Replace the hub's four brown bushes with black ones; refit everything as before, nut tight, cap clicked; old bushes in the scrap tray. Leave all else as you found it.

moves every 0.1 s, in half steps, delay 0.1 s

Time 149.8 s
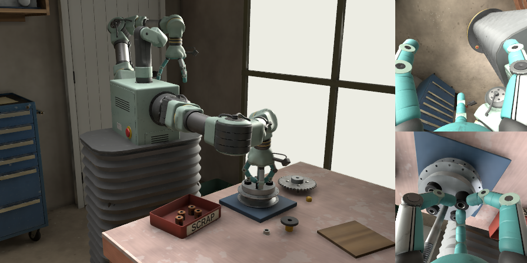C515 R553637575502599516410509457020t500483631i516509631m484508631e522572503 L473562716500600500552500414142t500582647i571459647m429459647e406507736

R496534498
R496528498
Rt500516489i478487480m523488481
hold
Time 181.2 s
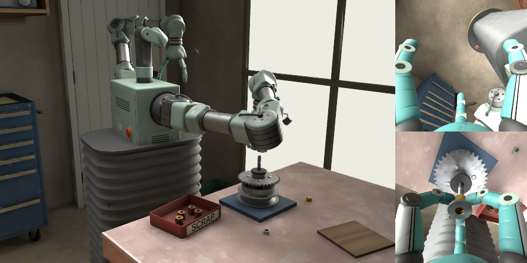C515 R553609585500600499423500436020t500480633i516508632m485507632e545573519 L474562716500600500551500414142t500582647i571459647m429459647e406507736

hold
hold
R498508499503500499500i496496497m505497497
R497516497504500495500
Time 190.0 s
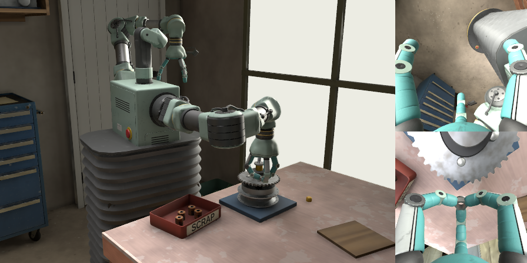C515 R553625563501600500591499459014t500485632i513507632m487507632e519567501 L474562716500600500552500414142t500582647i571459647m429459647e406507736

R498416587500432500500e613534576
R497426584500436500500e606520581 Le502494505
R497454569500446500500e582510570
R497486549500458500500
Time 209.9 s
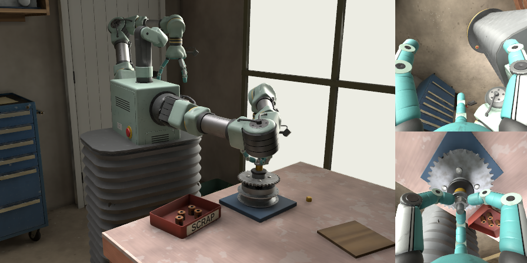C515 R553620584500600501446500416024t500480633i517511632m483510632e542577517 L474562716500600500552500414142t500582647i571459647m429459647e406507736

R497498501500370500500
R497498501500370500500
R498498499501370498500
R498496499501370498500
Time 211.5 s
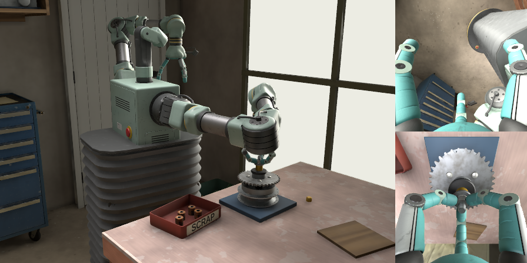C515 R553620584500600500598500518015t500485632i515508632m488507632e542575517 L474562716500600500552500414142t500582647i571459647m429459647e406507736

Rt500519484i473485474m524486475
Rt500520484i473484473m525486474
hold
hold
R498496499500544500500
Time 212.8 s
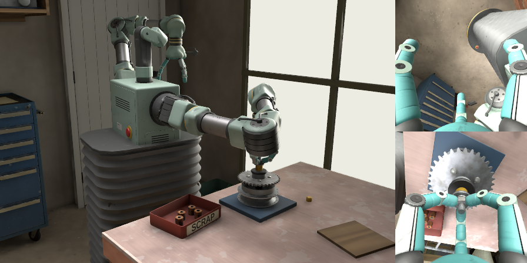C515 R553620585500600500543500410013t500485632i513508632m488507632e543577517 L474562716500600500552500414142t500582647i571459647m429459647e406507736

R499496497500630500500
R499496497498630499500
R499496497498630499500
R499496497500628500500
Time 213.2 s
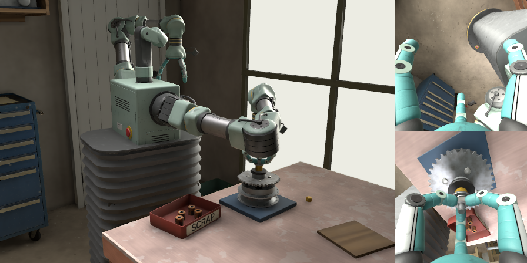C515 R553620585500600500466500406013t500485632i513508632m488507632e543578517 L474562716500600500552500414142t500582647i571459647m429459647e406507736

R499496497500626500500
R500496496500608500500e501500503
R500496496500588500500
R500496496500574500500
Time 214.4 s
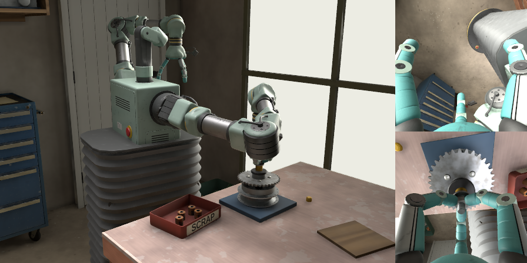C515 R553620585500600500400500493014t500485633i514508633m488508632e543580518 L474562716500600500551500414142t500582647i571459647m429459647e406507736

hold
Rt500523480i470483468m528484467
Rt500521482i472484471m527485470
Rt500520483i473485473m526485472e499488497
Rt500519483i473486474m525486473e498478495
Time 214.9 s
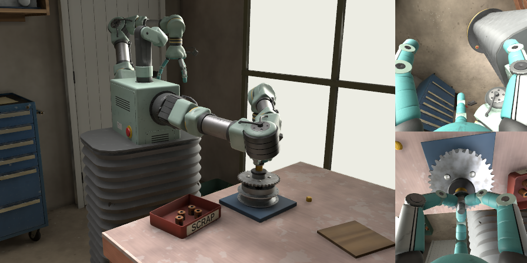C515 R553620585500600500400500493014t500485633i514508633m488507632e543580518 L474562716500600500551500414142t500582647i571459647m429459647e406507736

Rt500519484i474486475m524486474
Ri474486476e498482495
Rt500518485m524486475
Ri475487477e498480499
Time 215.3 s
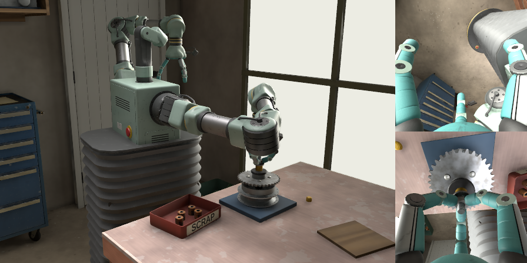C515 R553620585500600500400500493014t500485633i514508633m488507632e543576517 L474562716500600500552500414142t500582647i571459647m429459647e406507736

Rm523486476e497482497 Le504502502
R498498499
Re497482497 Le502502501
hold
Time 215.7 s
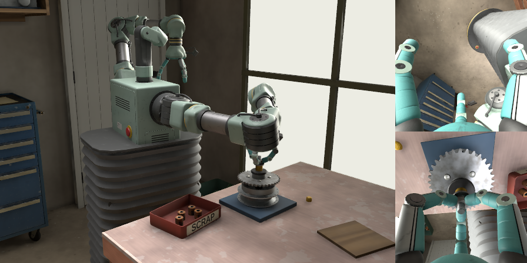C515 R553620585500600500400500493014t500485633i514508633m488507632e542573517 L474562716500600500551500414142t500582647i571459647m429459647e406507736

Re496484498
R498498499500474500500
R498498499500434500500
R498498499501398498500
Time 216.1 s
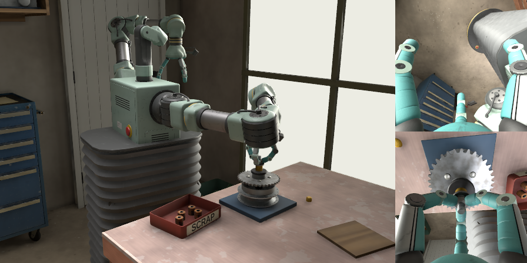C515 R553620585500600500401500484013t500485632i513508633m487507632e542571516 L474561716500600500552500414142t500582647i571459647m429459647e406506737

R498498499501382498500t500517486i477487478m524488476
R498498499500376500500t500514490i481489484m520490482
R498498499500376500500t500512491i483490486m518491484
R498498499500376500500t500513490i482490485m519491483
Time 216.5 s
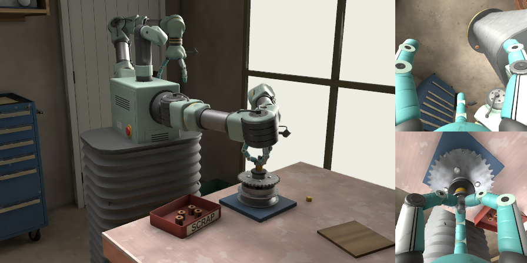C515 R553620585500600500436500423013t500485632i513508633m487506632e542571516 L474562716500600500552500414142t500582647i571459647m429459647e406506737

R498498499500376500500t500515489i480488483m521489481
R498498499500374500500t500517487i478487480m523488478
R497498501502374501500i477487479m524488477
R497498501502376501500
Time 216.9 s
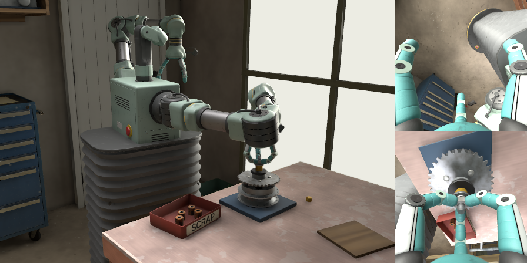C515 R553620585500600499507499400013t500485632i513508632m487506632e542571516 L474562716500600500552500414142t500582647i571459647m429459647e406506737

R497498501502376501500
R497498501500376500500
R497498501500374500500e502492501 Le502502501
R497498501500376500500
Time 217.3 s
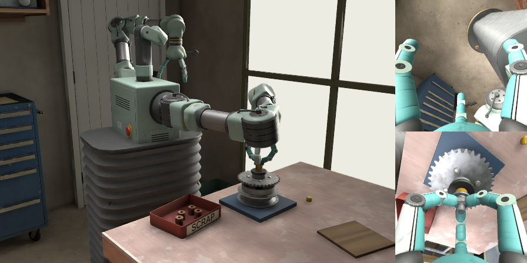C515 R553620585500600500574500433013t500485632i513508632m487506632e542571516 L474562716500600500552500414142t500582647i571459647m429459647e406506737

R497496501500376500500
R497496501500376500500
R497498501500374500500
R497498501500398500500
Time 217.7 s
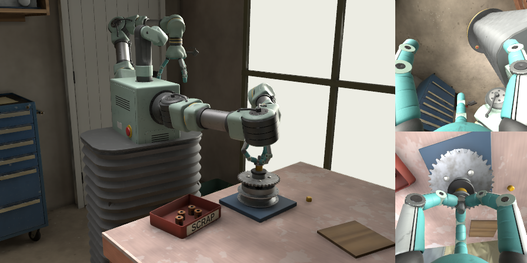C515 R553620585500600500600500503013t500485632i513508632m487506632e542570516 L474562716500600500551500414142t500582647i571459647m429459647e406506737

R497498501500438500500
R497498501500470500500
R497498501500486500500
R497498501500488500500
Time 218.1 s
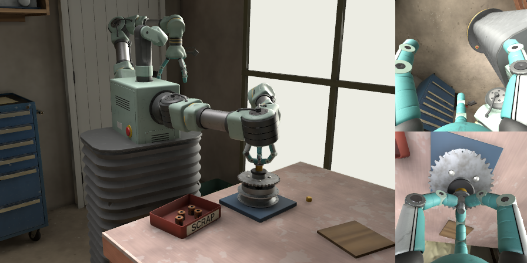C515 R553620585500600500591500541013t500485632i513508632m487506632e541570516 L474562716500600500552500414142t500582647i571459647m429459647e406506737

R497498501500490500500
R497498501500490500500
R497498501500490500500i477486479m524488476
R497498501500490500500
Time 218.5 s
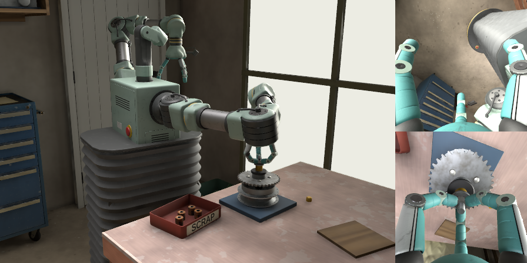C515 R553620585500600500589500547013t500485632i513508632m487506632e541570516 L474562716500600500552500414142t500582647i571459647m429459647e406506737

R497498501500488500500
R497498501500488500500
R497498501498488499500
R497498501498490499500
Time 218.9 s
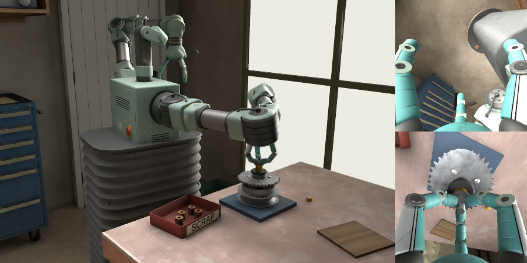C515 R553620585500600500585500553013t500485632i513508632m487506632e541570516 L474562716500600500552500414142t500582647i571459647m429459647e406506737

R497498501500490500500t500515488i479487482m523490478
R497498501500490500500t500513491i483489486m520492482
R497498501500490500500t500515489i481488483m522490479e499492502
R497498501500490500500t500516488i478486481m524489477e499490502
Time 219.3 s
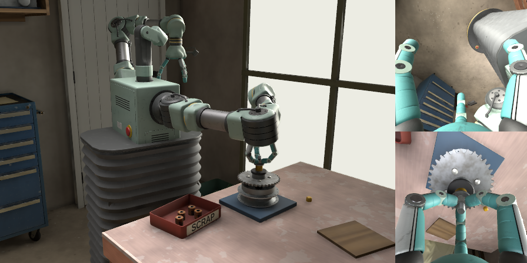C515 R553620585500600500582500558013t500485632i513508632m487506632e541570516 L474562716500600500552500414142t500582647i571459647m429459647e406506737

R497498501500488500500t500517487i477486480m524489476e501492503
R496498500500488500500t500516488i479487482m523490478
R497498503500488500500i479486481m524489477e505484504 Le504500500
R496498505500488500500t500517487i478486480m525489476e500470504
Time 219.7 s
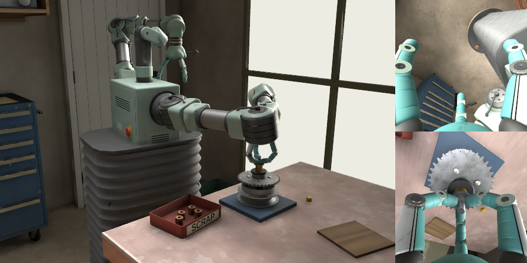C515 R553620585500600500577500564013t500485632i513508632m487506632e541568516 L474562716500600500551500414142t500582647i571459647m429459647e406507736

R496498505498488499500e500458504
R497498501498490499500e495450502
hold
hold
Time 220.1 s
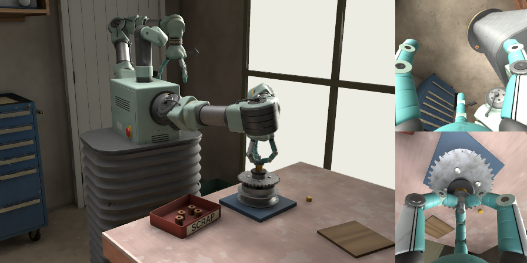C515 R553620585500600500573500569013t500485632i513508632m487506632e540563516 L474562716500600500551500414142t500582647i571459647m429459647e406507737

R496498500t500515488i480487482m523490478
Rt500517487i478486480m525489476
hold
R496498500500502500500t500519485i476485477m526488473
R497498501500532500500t500523480i472482469m530486465
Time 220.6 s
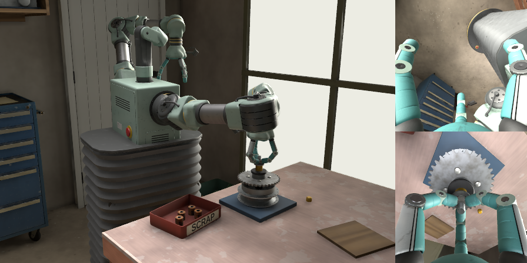C515 R553620585500600500573500569013t500485632i513508632m487506632e540561516 L474562716500600500552500414142t500582647i571459647m429459647e406507737

R497498501500572500500i471482468m530486464e506520501
R497498501500606500500
R497498501500620500500
R497498501500622500500
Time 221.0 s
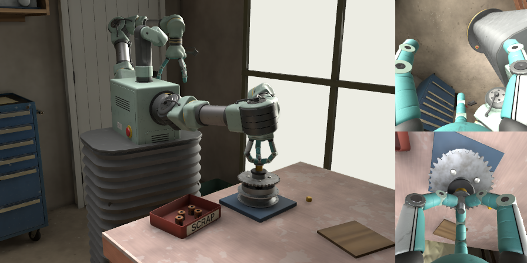C515 R553620585500600500592500540013t500485632i513508632m487507632e540563516 L474561716500600500552500414142t500582647i571459647m429459647e406507737

R497498501500622500500
R497498501500622500500
R497498501500622500500
R497498501500620500500
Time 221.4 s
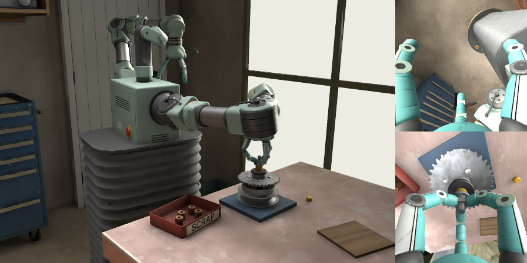C515 R553620585500600500594500467013t500486632i513508632m487507632e540565516 L474562716500600500552500414142t500582647i571459647m429459647e406507737

R497498501500620500500
R497498501500620500500
R497498501500622500500e501496503
R497498501500622500500
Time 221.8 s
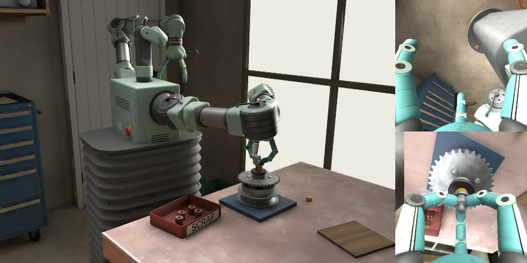C515 R553620585500600500547500412013t500486632i513508632m487507632e541566516 L474562716500600500552500414142t500582647i571459647m429459647e406507737

R498498499500622500500
R498498499500620500500
R498498499500620500500
R498498499500620500500
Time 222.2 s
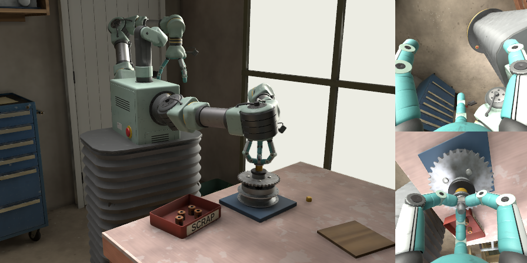C515 R553620585500600500474500403013t500486632i513508632m487507632e541566516 L474562716500600500551500414142t500582647i571459647m429459647e406507736

R498498499500620500500
R498498499500606500500
R498498499500588500500t500522481i472481469m530486465
R498498499500574500500t500519484i475483475m527488470e500494500
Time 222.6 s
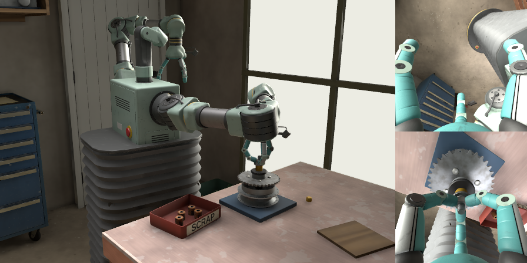C515 R553620585500600500417500444013t500486632i513508632m487507632e541567516 L474562716500600500552500414142t500582647i571459647m429459647e406507736

R498496499500568500500t500516487i478485480m525490475
R498496499500566500500t500519485i476484476m527488472
R498498499500566500500t500521483i473482472m529487468
R498498499500566500500t500523480i471481468m530486463
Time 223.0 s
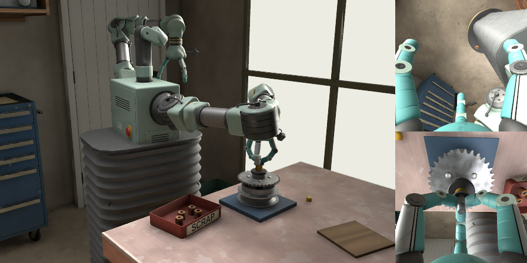C515 R553620585500600500401500485013t500485632i513508632m487507632e541566516 L474562716500600500552500414142t500582647i571459647m429459647e406507737

R498496499501566498500
R498496499501566498500
R498496499500568500500
R496496498500568500500
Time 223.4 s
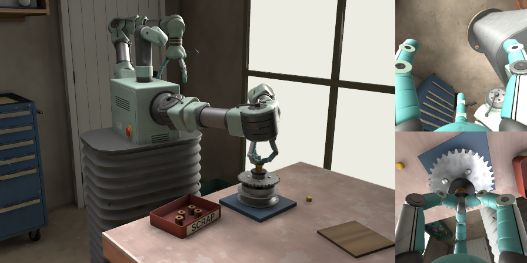C515 R553620585500600500403500525013t500486632i513508632m487507632e541566516 L474562716500600500552500414142t500582647i571459647m429459647e406507737

R496496498500566500500
R496496498501566498500
R496496498501566498500
R496496498500556500500
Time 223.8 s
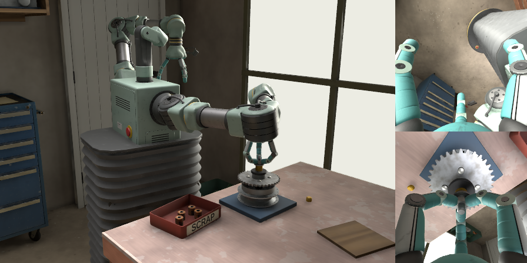C515 R553620585500600500421500561013t500485632i513508633m487507632e541567516 L474562716500600500552500414142t500582647i571459647m429459647e406507737

R496496498500540500500
R496496498500528500500
R496496498500524500500m530486464
R496496498500524500500
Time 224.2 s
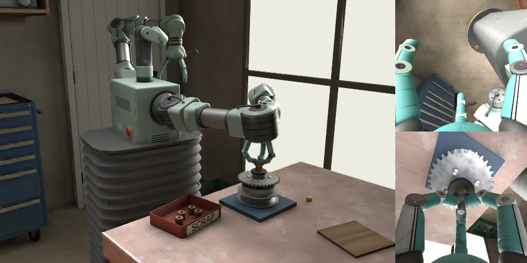C515 R553620585500600500441500581014t500485632i513508633m488507632e541567516 L474562716500600500552500414142t500582647i571459647m429459647e406507737

R496496498501524498500
R496496498501524498500t500522481i471482469m529486465
R496496498501524498500
R498498499500496500500
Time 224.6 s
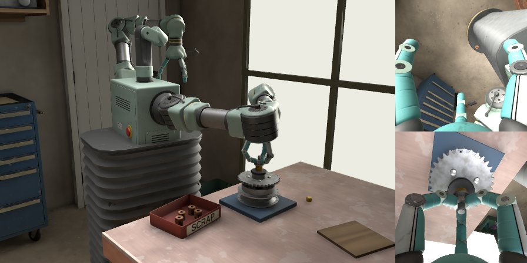C515 R553620585500600500452500588014t500485632i514508633m488508632e541567516 L474562716500600500552500414142t500582647i571459647m429459647e406507737

hold
hold
hold
hold
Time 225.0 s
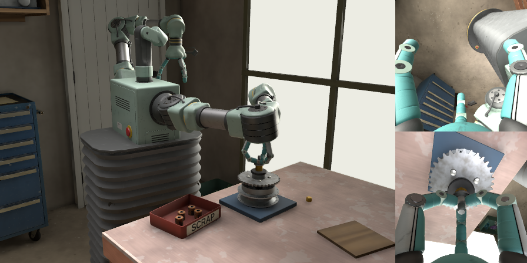C515 R553620585500600500450500587013t500486632i513508633m488507632e541568516 L474562716500600500551500414142t500582647i571459647m429459647e406507737

Rt500515488i479487481m522489479
Rt500504498i494496497m506497496
Rt500499500i501500500m499500500
Rt500497500i502501500m498501500
Rt500496500i503502500m497502500
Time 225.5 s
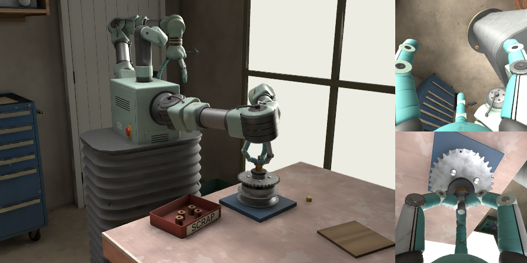C515 R553620585500600500451500587015t500485633i514508633m487508632e541568516 L474562716500600500551500414142t500582647i571459647m429459647e406507737

Rt500495500i504503500m496503500
Rt500495500i505503500m495503500
Ri503501500
R496496500m498501500
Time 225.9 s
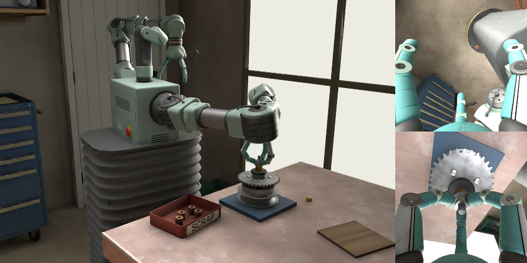C515 R554620585500600500451500587025t500479633i518511633m483510632e541568516 L474562716500600500552500414142t500582647i571459647m429459647e406507737

hold
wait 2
R498490499
R498476499
R497462501
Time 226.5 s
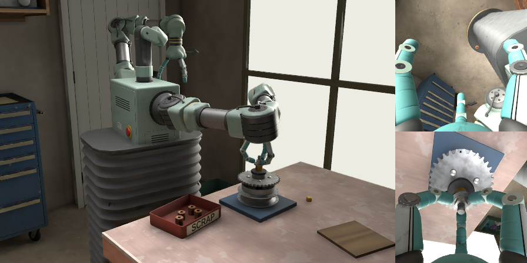C515 R553620585500600500451500587028t500478633i520511633m481511632e541567516 L474562716500600500552500414142t500582647i571459647m429459647e406507737

R497454501
R504454502t500499500i500501499m499500500
R520456505
R544468509
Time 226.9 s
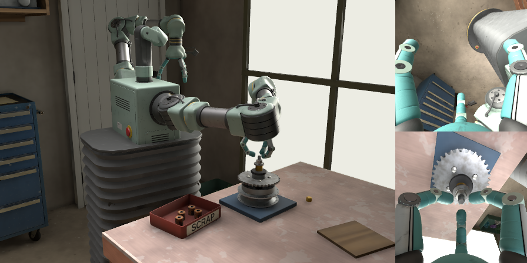C515 R554613585500600500451500587029t500477633i519511633m481511632e541566517 L474562716500600500552500414142t500582647i571459647m429459647e406507737

R575498514
R597530518
R605560519
R604574519e536506541
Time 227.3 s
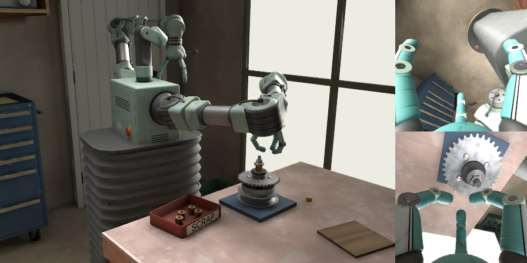C515 R565612587500600500451500587030t500477633i520512632m480511632e545564521 L474562716500600500552500414142t500582647i571459647m429459647e406507737

R600584517e537510543
R596588517e539512549
R593590518
R589590516
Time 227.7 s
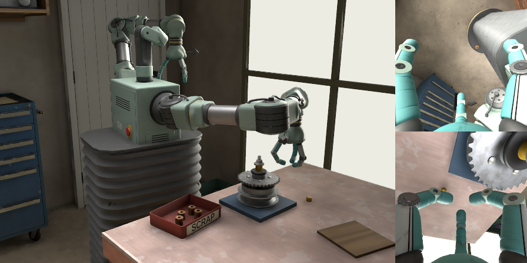C515 R584626590499600500451500587030t500477633i520512632m480511632e552565528 L474562716500600500552500414142t500582647i571459647m429459647e406507737

R579588514
R565586512
R544576509
R526560505
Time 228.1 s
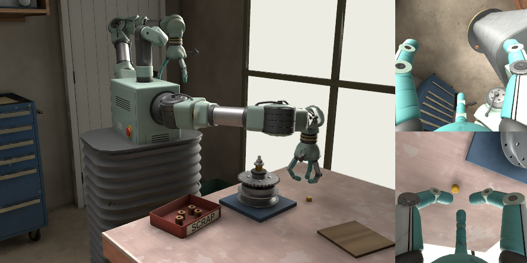C515 R599642593499600500451500587030t500477633i520512632m480511632e558570537 L474562716500600500551500414142t500582647i571459647m429459647e406507737

R510532502
hold
hold
hold
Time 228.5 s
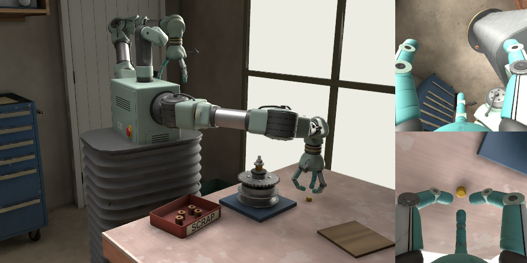C515 R603651594500600500451500587030t500477633i520512632m480511632e560573540 L474562716500600500552500414142t500582647i571459647m429459647e406507736

hold
hold
R500512500
R500528500498498499500
R500540500
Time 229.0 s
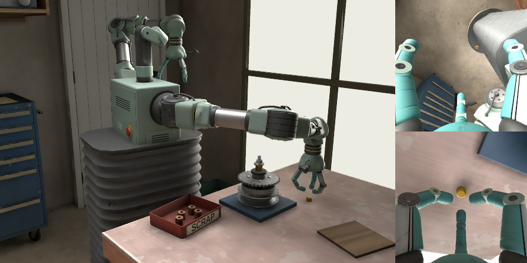C515 R603652594500600500451500587030t500477633i520512632m480511632e560574540 L474562716500600500552500414142t500582647i571459647m429459647e406507737

R498540499
R498534499
R497528501
R497516501
